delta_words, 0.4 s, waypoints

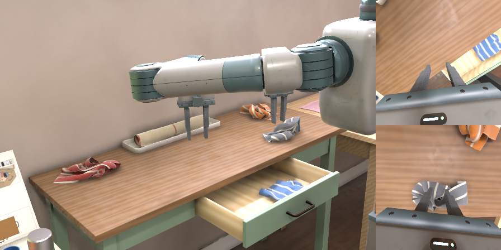R 385 695 1922, 0 100 -1, 87 0 49, 40. L 10 594 1507, 1 100 0, 99 -1 16, 51. Base. Camera 1622, -1 34 94, 100 4 0

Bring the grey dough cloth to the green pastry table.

R left 3 down 52 near 2 cw 1 L right 0 B500500500
